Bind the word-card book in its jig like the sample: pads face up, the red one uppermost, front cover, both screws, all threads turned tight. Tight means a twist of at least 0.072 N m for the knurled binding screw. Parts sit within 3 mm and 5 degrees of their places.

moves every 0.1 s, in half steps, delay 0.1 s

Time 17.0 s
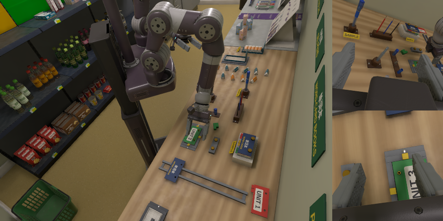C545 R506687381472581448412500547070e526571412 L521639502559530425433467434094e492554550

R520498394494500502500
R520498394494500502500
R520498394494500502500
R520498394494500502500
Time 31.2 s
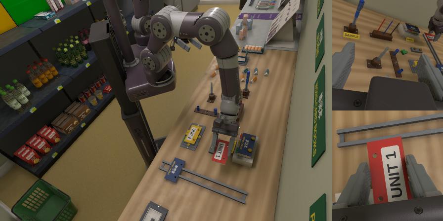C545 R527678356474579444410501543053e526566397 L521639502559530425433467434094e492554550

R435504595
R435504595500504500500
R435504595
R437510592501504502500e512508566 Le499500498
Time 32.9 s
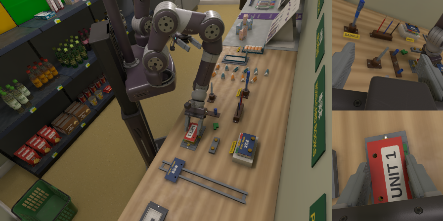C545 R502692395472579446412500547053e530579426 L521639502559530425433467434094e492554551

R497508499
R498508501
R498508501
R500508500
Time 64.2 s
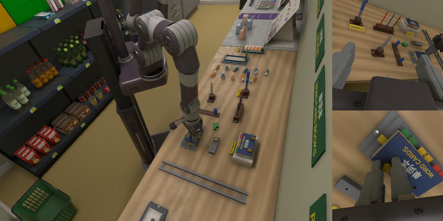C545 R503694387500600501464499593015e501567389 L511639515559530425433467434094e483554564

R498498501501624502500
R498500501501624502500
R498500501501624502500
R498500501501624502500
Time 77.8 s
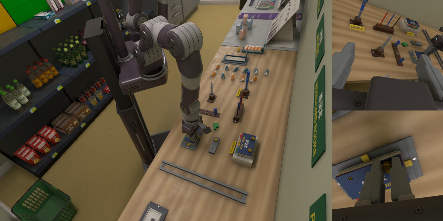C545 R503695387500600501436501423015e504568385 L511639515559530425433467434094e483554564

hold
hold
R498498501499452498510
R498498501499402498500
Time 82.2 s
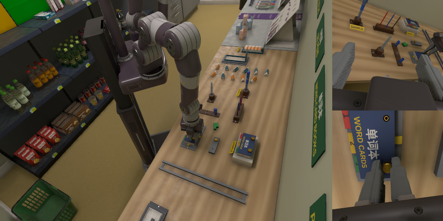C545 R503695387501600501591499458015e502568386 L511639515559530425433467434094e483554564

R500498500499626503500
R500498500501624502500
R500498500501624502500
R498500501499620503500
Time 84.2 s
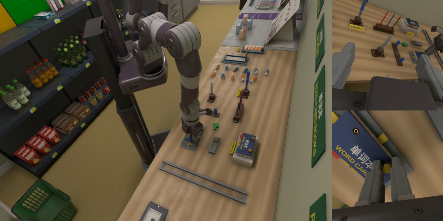C545 R503695387501600501554501416015e503568386 L511639515559530425433467434094e483554564

R498500501501594502500
R500498500501594502500
R500498500500590500500
R498498501498580501500
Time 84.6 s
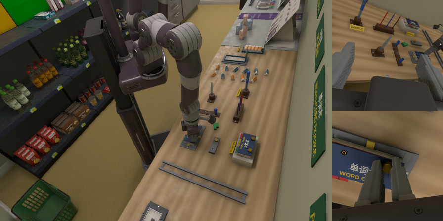C545 R503695387500600501493501400015e503568386 L511639515559530425433467434094e483554564

R498500501498564501500
R500500500500546500500
R500498500500530500500
R498498501500516500500
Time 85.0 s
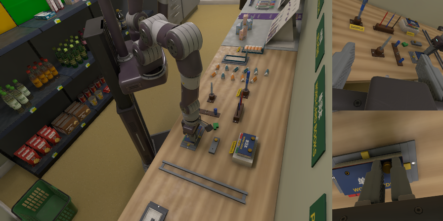C545 R503695387501600501448501414015e503568385 L511639515559530425433467434094e483554564

hold
hold
R498500501500506500500
R498500501500514500500
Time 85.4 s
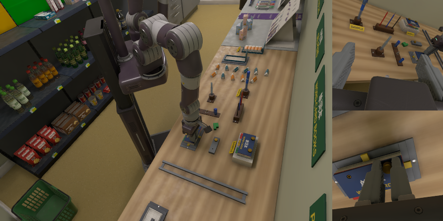C545 R503695387501600500442501418015e503568385 L511639515559530425433467434094e483554564

R498498501500518500500
R498498501502516499500
Re505500492
R499500503500504500500
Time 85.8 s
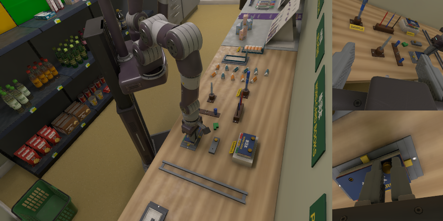C545 R503695387501600501434501425015e503568385 L511639515559530425433467434094e483554564

hold
hold
R498498501500500500510
R498498501500500500509
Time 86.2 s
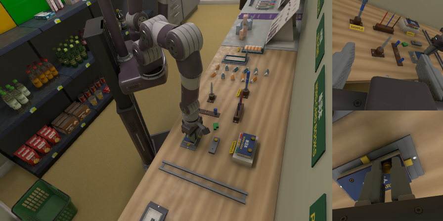C545 R503695387501600501433501426015e504568385 L511639515559530425433467434094e483554564

hold
hold
R499500503500492500500
R499500503500456500500
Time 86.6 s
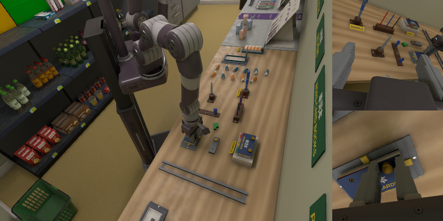C545 R503695387501600501433501426024e504568385 L511639515559530425433467434094e483554564

R500498500499416498500
R500498500499394498500
R498498501499396498476
R499498503500432500500
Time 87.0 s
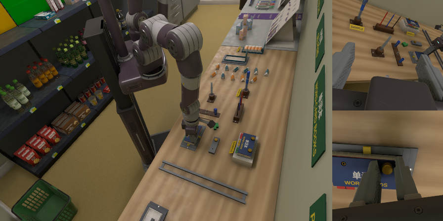C545 R503695387501600501486501401024e504568385 L511639515559530425433467434094e483554564

hold
hold
hold
hold
R498498501500510500500
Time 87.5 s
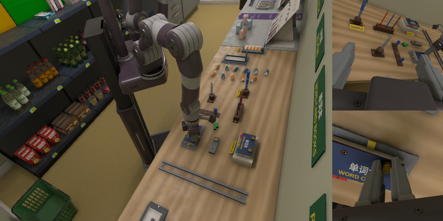C545 R503695387500600501506501400015e504568386 L511639515559530425433467434094e483554564

R498498501500518500500
R498498501500524500500
R498498501500524500500
R498498501500496500500
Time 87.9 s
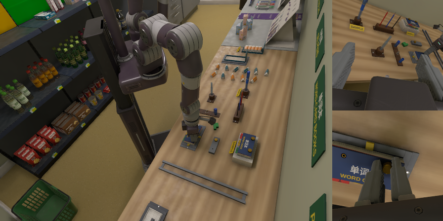C545 R503695387500600501492501400015e504568386 L511639515559530425433467434094e483554564

hold
hold
hold
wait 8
R498498501500500500510
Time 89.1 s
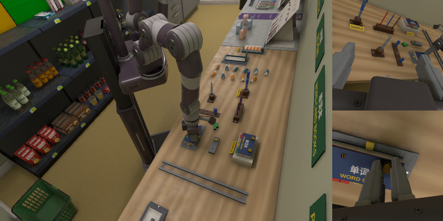C545 R503695387500600501497501400015e504568386 L511639515559530425433467434094e483554564

hold
hold
hold
hold
R499498503500476500500
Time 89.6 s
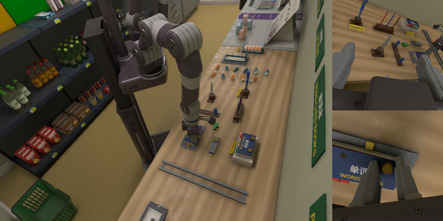C545 R503695387500600501497501400025e504568386 L511639515559530425433467434094e483554564

R499498503499434498500
R498498501499404498500
R498500501501394497500
R500498500502416499500
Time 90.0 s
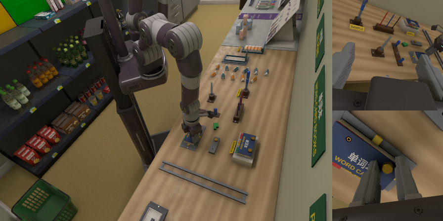C545 R503695387500600501545500411025e503568386 L511639515559530425433467434094e483554564

R501498502500456500500
R499498503
hold
hold
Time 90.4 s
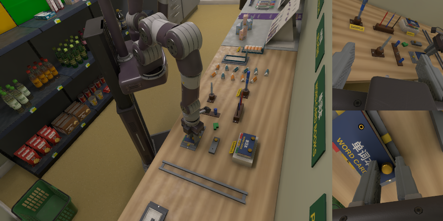C545 R503695387500600501569500428025e503568386 L511639515559530425433467434094e483554564

hold
R498498501500500500475
hold
hold
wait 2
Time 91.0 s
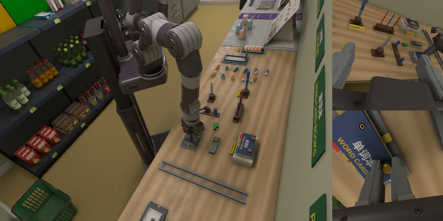C545 R503695387500600501569501428015e503568386 L511639515559530425433467434094e483554564

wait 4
R498498501500506500500
R498498501500518500500
R498498501500526500500
R498498501500526500500
R500500500500518500500
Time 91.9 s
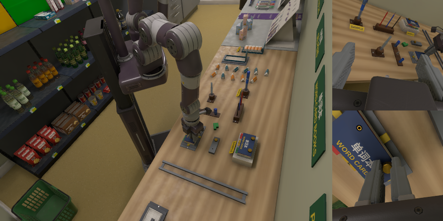C545 R503695387500600501561501421015e503568386 L511639515559530425433467434094e483554564

R500500500500512500500
R500498500500510500500
R498498501500510500500
R498498501500510500500
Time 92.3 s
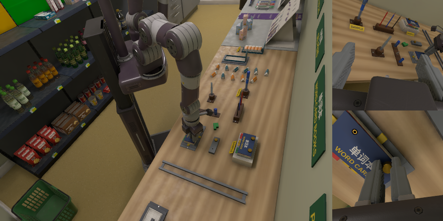C545 R503695387500600501552501415015e503568386 L511639515559530425433467434094e483554564

R498498501500510500500
R498498501498510501500
R499498503498510501500
R501498502500514500500
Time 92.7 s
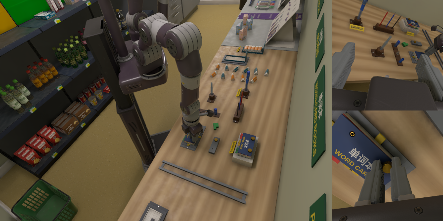C545 R503695387500600501546501411015e503568386 L511639515559530425433467434094e483554564

R500498500500520500500
R498498501500518500500
R498498501500514500500
R498498501500510500500
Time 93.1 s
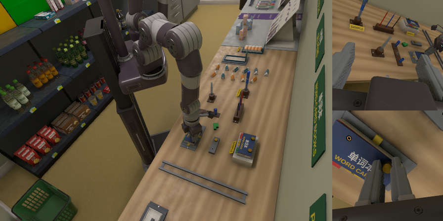C545 R503695387500600501534501406015e503568386 L511639515559530425433467434094e483554564

R500498500500510500500
R498498501500496500500
hold
hold
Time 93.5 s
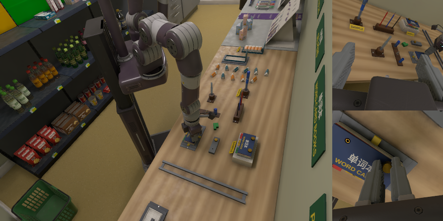C545 R503695387500600501532501405015e503568386 L511639515559530425433467434094e483554564

hold
hold
R498498501500500500510
hold
hold
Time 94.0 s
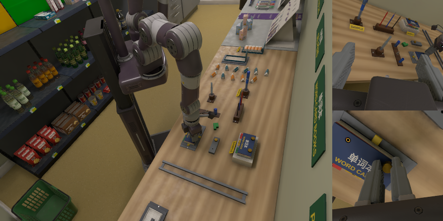C545 R503695387500600501534501406024e503568386 L511639515559530425433467434094e483554564

hold
hold
R499498503500484500500
R499498503500456500500
R500498500499452498500
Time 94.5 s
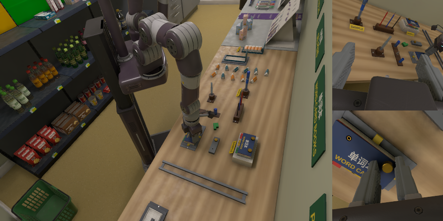C545 R503695387500600501541501409025e503568386 L511639515559530425433467434094e483554564

R500500500499472498500
R499500503500492500500
hold
hold
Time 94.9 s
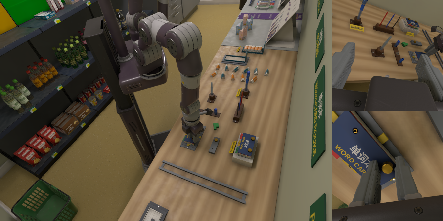C545 R503695387500600501557501418025e503568386 L511639515559530425433467434094e483554564

R498498501
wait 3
R498498501500500500476
hold
hold
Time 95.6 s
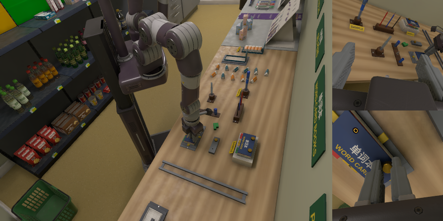C545 R503695387500600501557501418015e503568386 L511639515559530425433467434094e483554564

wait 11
R501498502500504500500
R501498502500512500500
R498498501500518500500
R498498501500522500500
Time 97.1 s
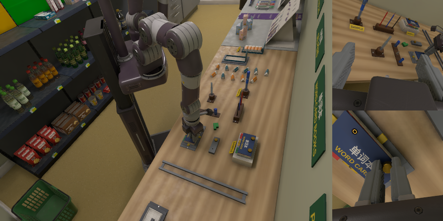C545 R503695387500600501552501415015e503568386 L511639515559530425433467434094e483554564

R498498501500520500500
R498498501500514500500
R498498501500510500500
R498498501500508500500
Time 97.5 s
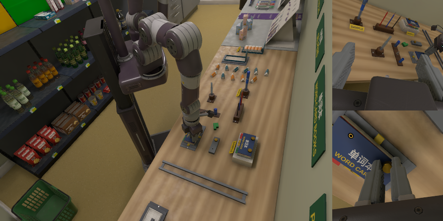C545 R503695387500600501542501409015e503568386 L511639515559530425433467434094e483554564

R500498500500508500500
R500498500500508500500
R500498500500506500500
R498498501499506498500
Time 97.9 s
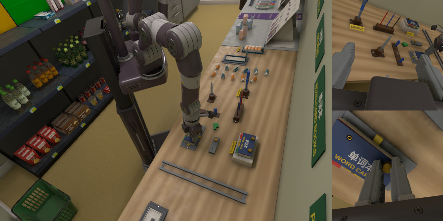C545 R503695387499600502537502407015e503568386 L511639515559530425433467434094e483554564

R498498501497508499500
R498498501500498500500
hold
hold
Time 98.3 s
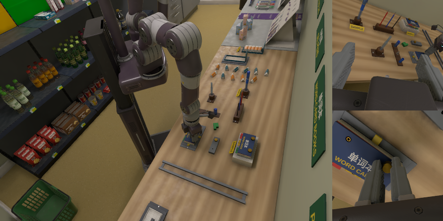C545 R503695387500600501536501407015e503568386 L511639515559530425433467434094e483554564

hold
hold
R499498503500500500510
hold
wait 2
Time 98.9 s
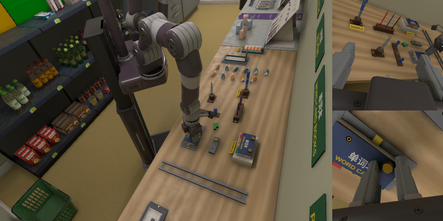C545 R503695387500600501536501407025e503568386 L511639515559530425433467434094e483554564

hold
R500478500500496500507
R502460499500486500500
R508464499500452500500
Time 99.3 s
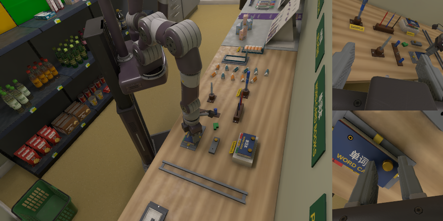C545 R503692387500600501538501408032e503566387 L511639515559530425433467434094e483554564

R517482500502418499500
R523494498502398499500
R522498496501392497500
R521500499501390497500
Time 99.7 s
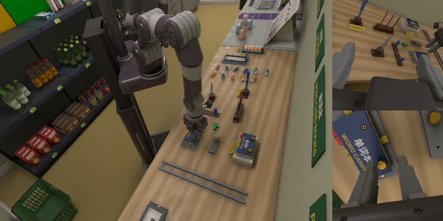C545 R507689386499600502583502445032e503562390 L511639515559530425433467434094e483554564

R521500499502390499500
R521498499502390499500
R523498498501392497500
R523498498501392497500
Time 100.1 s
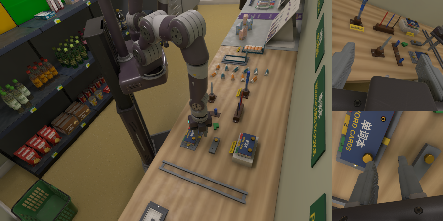C545 R512689386498600501597501522032e507562391 L511639515559530425433467434094e483554564

R523500498502390499500
R522498496502390499500
R522498496502396499500
R516498498502422499500
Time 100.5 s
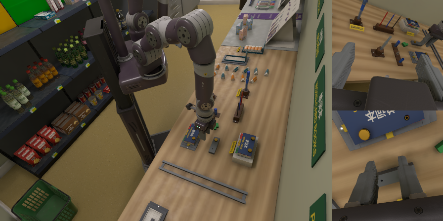C545 R517689385498600501552500585032e512562391 L511639515559530425433467434094e483554564

R510498498502448499500
R506498500502460499500
R506498500502464499500
R506498500502464499500
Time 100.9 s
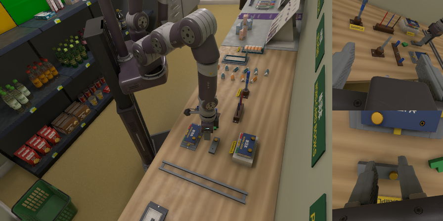C545 R519689385498600500511500599032e515562391 L511639515559530425433467434094e483554564

R510498498502456499500
R516496498502434499500e505500507 Le500500500
R520496497502412499500e504502509
R523494500503388497500e503500514
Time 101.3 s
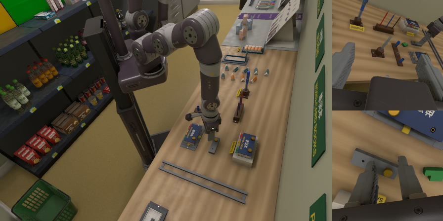C545 R521690384498600500481499598032e516563390 L511640515559530425433467434094e484554565

R529488498503372497500
R527498498503378497500
R521504499501398497500
R515514499501430497500
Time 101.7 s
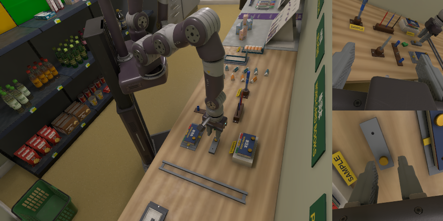C545 R527689384499600500415499553032e517563393 L511639515559530425433467434094e483554564

R506524500501460497500
R501520502
R498506501499496498500
hold
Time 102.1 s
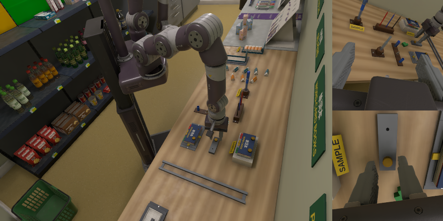C545 R529693383500600500404500530032e519567392 L511639515559530425433467434094e483554564

hold
hold
R499510503
R501522504
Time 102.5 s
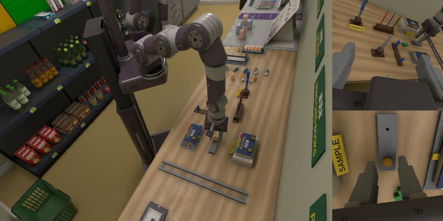C545 R528693383500600500404500529032e519567392 L511639515559530425433467434094e483554564

R501524504
R501520502
R498512501
hold
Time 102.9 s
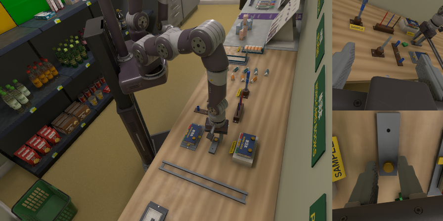C545 R529698384500600500404500529032e521571391 L511639515559530425433467434094e483554564

hold
R496498501500500500478
hold
hold
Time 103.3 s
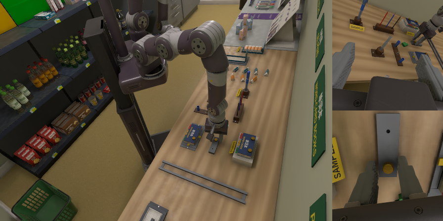C545 R529699384500600500404500529015e521572391 L511639515559530425433467434094e483554564

hold
R498494501
R498476501500500500494
R497458503500498500500
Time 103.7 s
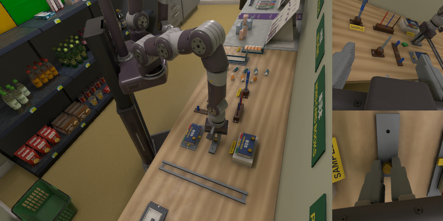C545 R529698384500600500404500529015e521572391 L511639515559530425433467434094e483554564

R491450510500490500500
R483454517500480500500
R474470523500472500500
R470488528500466500500
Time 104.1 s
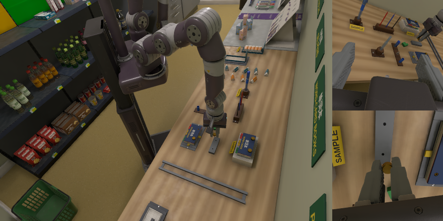C545 R527689386500600500402500520015e518563394 L511639515559530425433467434094e483554564

R468498529500462500500
R468498529500462500500
R468498529500464500500
R468498529500464500500
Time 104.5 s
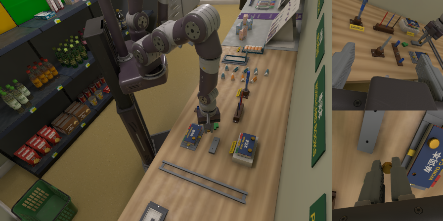C545 R520688392500600500400500493015e518561395 L511639515559530425433467434094e483554564

R466498530500462500500
R468498529500462500500
R470498528500464500500
R474500527500468500500
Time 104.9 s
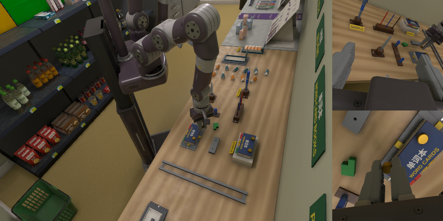C545 R513688399500600500407500464015e518561395 L511639515559530425433467434094e483554564

R478504521500476500500
R485508512500486500500
R491506505
R497502503500498500500
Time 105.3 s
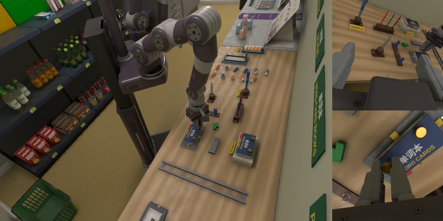C545 R511689401500600500412500453015e519563395 L511639515559530425433467434094e483554564

Re491498505
hold
R498498501
hold
